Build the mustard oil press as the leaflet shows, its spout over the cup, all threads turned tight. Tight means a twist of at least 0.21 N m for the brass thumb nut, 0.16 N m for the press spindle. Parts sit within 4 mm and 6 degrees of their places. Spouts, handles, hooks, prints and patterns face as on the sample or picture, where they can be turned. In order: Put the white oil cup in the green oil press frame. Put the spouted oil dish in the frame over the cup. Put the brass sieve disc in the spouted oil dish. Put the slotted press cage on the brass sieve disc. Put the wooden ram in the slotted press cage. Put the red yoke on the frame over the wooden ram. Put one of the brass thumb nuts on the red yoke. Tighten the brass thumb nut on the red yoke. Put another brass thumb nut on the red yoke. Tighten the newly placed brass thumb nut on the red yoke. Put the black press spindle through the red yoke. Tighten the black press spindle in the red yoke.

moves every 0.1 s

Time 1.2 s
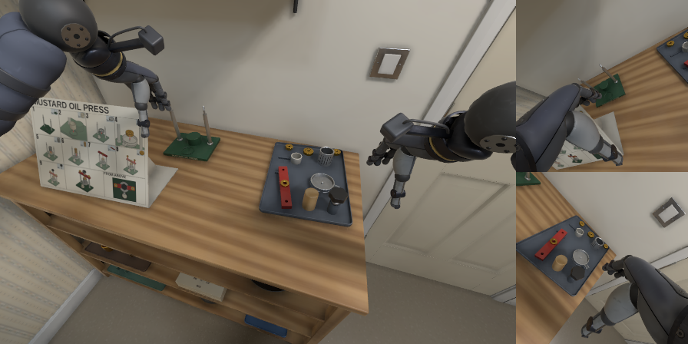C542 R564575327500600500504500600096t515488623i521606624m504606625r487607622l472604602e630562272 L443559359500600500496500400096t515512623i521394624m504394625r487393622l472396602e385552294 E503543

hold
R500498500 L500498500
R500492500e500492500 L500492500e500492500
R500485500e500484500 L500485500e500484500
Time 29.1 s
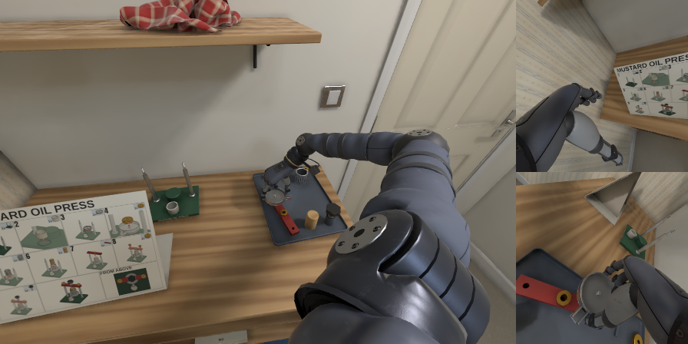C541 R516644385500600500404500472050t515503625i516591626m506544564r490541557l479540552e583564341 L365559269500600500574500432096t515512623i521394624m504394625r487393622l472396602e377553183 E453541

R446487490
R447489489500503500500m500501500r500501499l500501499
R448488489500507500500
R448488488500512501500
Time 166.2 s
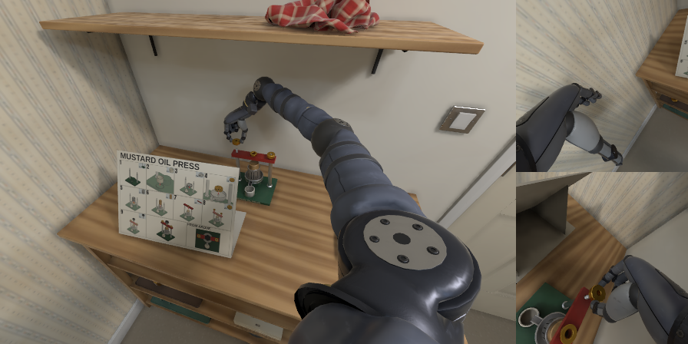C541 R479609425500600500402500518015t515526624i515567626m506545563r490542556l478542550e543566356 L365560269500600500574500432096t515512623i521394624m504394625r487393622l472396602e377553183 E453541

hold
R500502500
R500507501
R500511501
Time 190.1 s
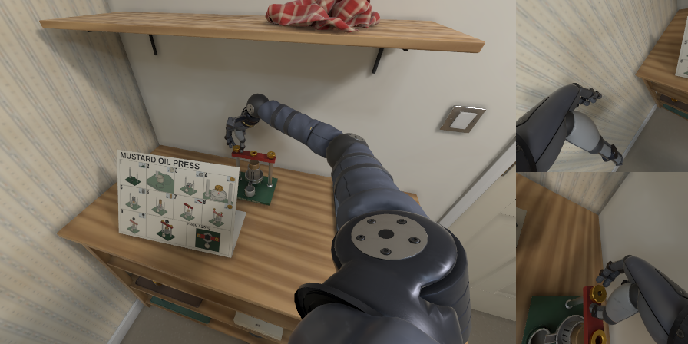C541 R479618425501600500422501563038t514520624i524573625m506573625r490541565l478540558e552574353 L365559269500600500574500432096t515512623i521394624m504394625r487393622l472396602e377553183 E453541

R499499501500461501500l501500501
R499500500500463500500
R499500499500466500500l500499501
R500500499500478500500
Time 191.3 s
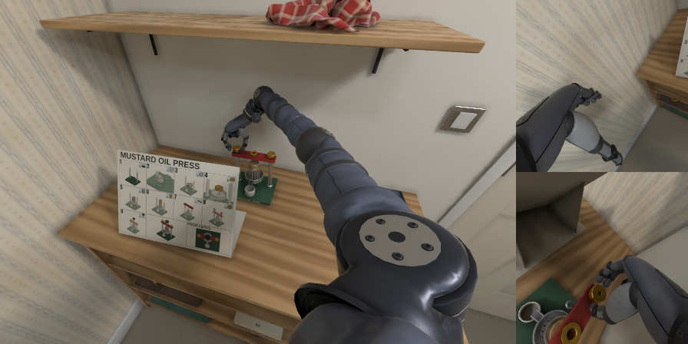C541 R479618425500600500400500506038t514520624i524573625m506573625r490541566l478539559e535571355 L365559269500600500574500432096t515512623i521394624m504394625r487393622l472396602e377553183 E453541

hold
hold
hold
Rt501506500i500495500m500496501
R500500500500501500500
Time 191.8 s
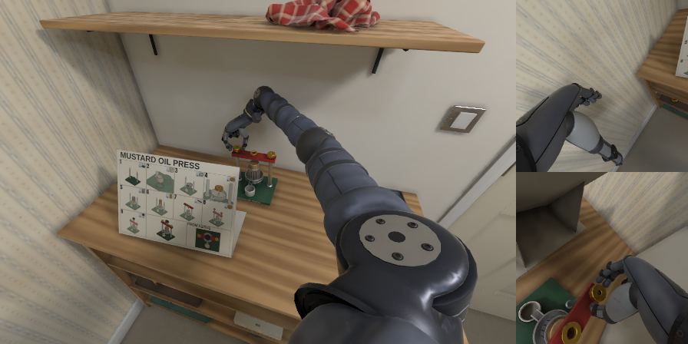C541 R479618425500600500400500506035t515522625i524572625m506572625r490541566l478539559e535571355 L365559269500600500574500432096t515512623i521394624m504394625r487393622l472396602e377553183 E453541

Rt500505500i500495500m500495500
R500500499500501500500t500499500i500495500m500494500
R499500499500502500500t500507498i499497499m500497498r500500499
R499500500500505500500t502517495i499493498m500494497r500500497l501501498
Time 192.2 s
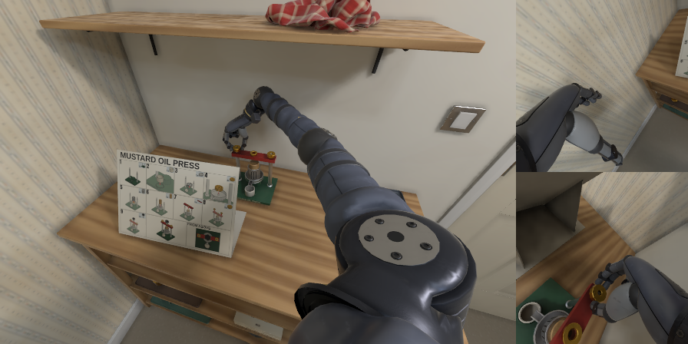C541 R479618425500600500400500508027t515525624i524567625m506566625r490541566l478539559e536571355 L365559269500600500574500432096t515512623i521394624m504394625r487393622l472396602e377553183 E453541

R500500500500513500500t503526492i499490497m500491496
R500499500501521500500t503525492i499490497r500500497l501501497e530504498
R500499500501531500500t503522493r500500497
R499499500500538500500t503517495i498492498m499494498r500500497l500500498
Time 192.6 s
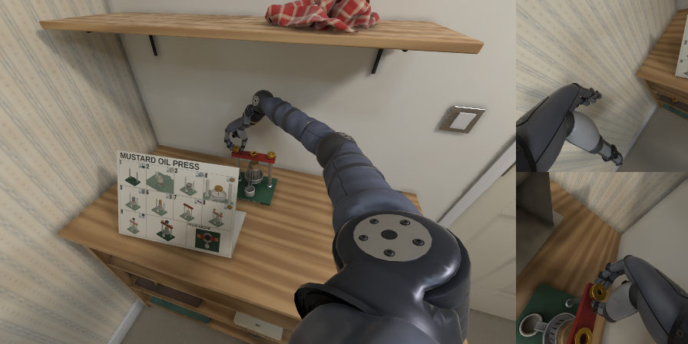C541 R479618425501600500410500543024t514527624i524566625m507565624r490541562l479540556e547573354 L365559269500600500574500432096t515512623i521394624m504394625r487393622l472396602e377553183 E453541

R499499500500542500500r500500497l500500498
R499500500500543500500r500500497l500500498e511507496
R498500500500544501500t503520494i499490497m500493497l500501498e498518496
R499500501500548500500t503523493i499489497m500491497r500501497l500501498e486519497
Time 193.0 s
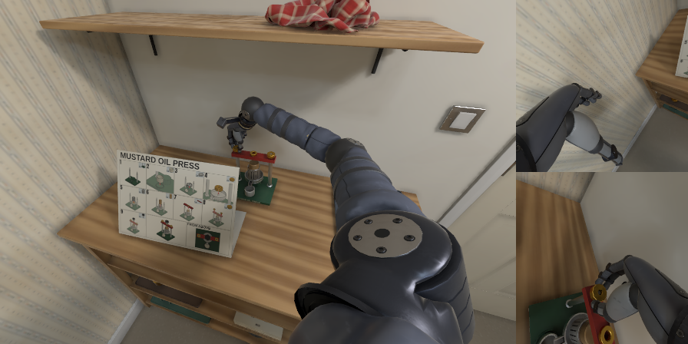C541 R479618425500600500452500588024t514527624i524566625m506565624r490541559l479541553e553576352 L365559269500600500574500432096t515512623i521394624m504394625r487393622l472396602e377553183 E453541

R499500501500552500500t504525492i499488497l500501498
R498500501500555500500l500501498
R498500501500557499500r500501499
R499500501500558499500t506525492e443498503
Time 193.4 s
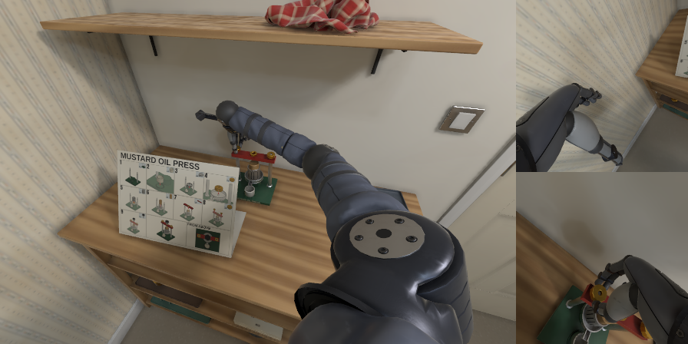C540 R479618425499600500519500598023t513527624i524565625m506565624r490542557l478542551e539581353 L365559269500600500574500432096t515512623i521394624m504394625r487393622l472396602e377553184 E453541

R499500501500558499500
R499499500500543499500t507523493i498491497m500492497r499501499
R499499500499521499500t507522493i498492497m500493497
Rt507520494
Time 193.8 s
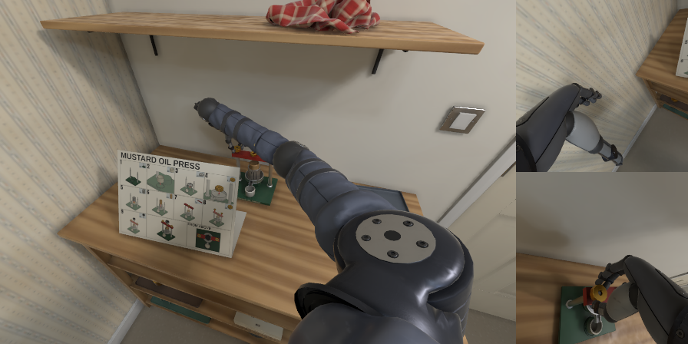C541 R479618425500600500571500570024t513527624i523566625m506565625r490543556l478542551e521578352 L365560269500600500574500432096t515512623i521394624m504394625r487393622l472396602e377553183 E453541

Rm499493497
R500500500500500500500t507523493i499490497m499492497
hold
hold
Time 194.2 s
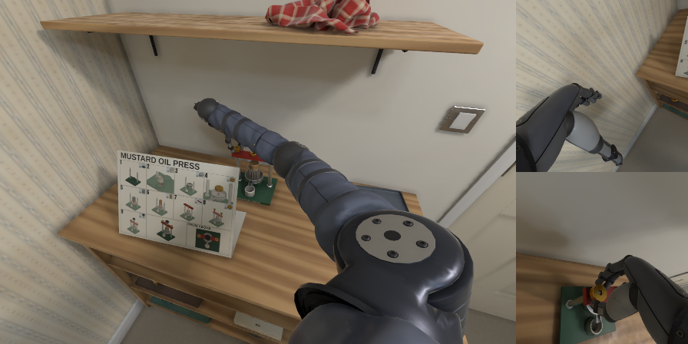C541 R479618425500600501571500570024t514527624i523566625m505565624r490543556l478542551e521579352 L365560269500600500574500432096t515512623i521394624m504394625r487393622l472396602e377553183 E453541

hold
hold
R499500501499499500500t503513497i499494499m500496499
R499499502499498500500t500501500i500499500m500499500
R499499501499494499500t500499500i500501500m500501500
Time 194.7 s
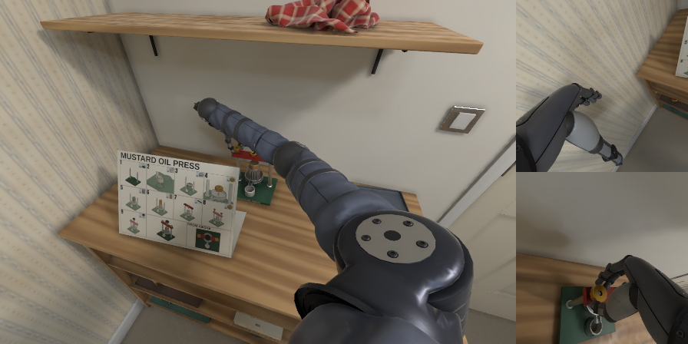C540 R479618425500600501570500572026t513525625i523566625m505566625r490543556l478542551e521578352 L365560269500600500574500432096t515512623i521394624m504394625r487393622l472396602e377553184 E453541

R499500501499488499500t501498500i500503500m500503500
R500501500499473500500t501497500i500504500m500504500
R501500500499459501500t501495500i500505500m500505500r500499502l500499501
R502500499499452500500t501497500m501505500r500500504l501498503
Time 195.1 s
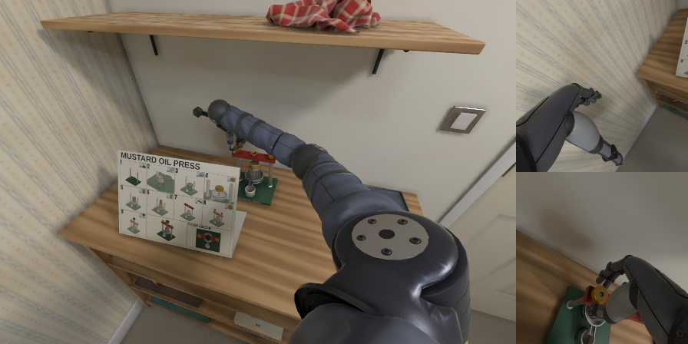C541 R479618425500600500532500595035t514521624i523571625m505571625r490542557l478541552e533581353 L365560269500600500574500432096t515512623i521394624m504394625r487393622l472396602e377553183 E453541

R502500499500450500500m501503500r500499504l501498505e547497499
R501500499500450501500r500498506
R500500500499450501500
R500500500499452500500r500499504l500500502
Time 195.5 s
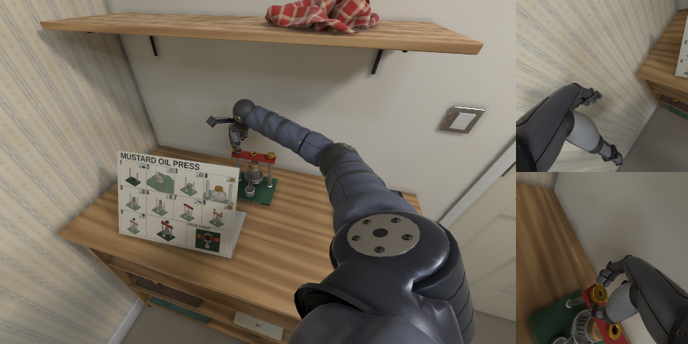C541 R479618425501600500460501592037t515521624i523573625m506573625r490540564l479539556e549579352 L365560269500600500574500432096t515512623i521394624m504394625r487393622l472396602e377553183 E453541

R500500501500454501500e511492501
R501500501500455501500r500500502l500500502
R501499501500456501500
R500499500499458501500l501500502
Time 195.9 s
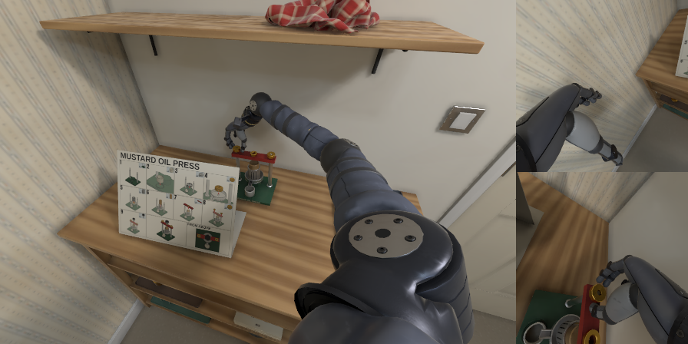C541 R479618425500600500413500549037t515520624i523573625m506573625r490540566l478539558e550577353 L365559269500600500574500432096t515512623i521394624m504394625r487393622l472396602e377553183 E453541

R499500500500460501500
R499500500500463500500
R499500499500475500500
R499499498500489500500
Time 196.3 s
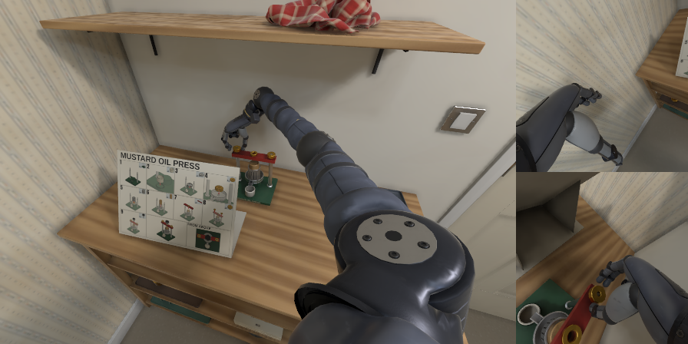C541 R479618425500600499400500508037t515520624i523573625m506573625r490540566l479539560e536573355 L365560269500600500574500432096t515512623i521394624m504394625r487393622l472396602e378553183 E453541

hold
hold
hold
hold
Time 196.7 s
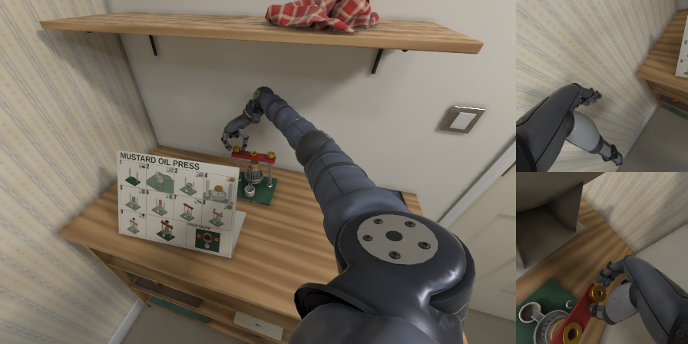C541 R479618425500600500400500507037t515520624i523573625m506573625r490540566l479539560e534573355 L365559269500600500574500432096t515512623i521394624m504394625r487393622l472396602e377553183 E453541

Rt500505500i500496500m500496500
hold
R501500500500501500500t500505500i500496500m500496500
Rt500499500i500496500m500496500
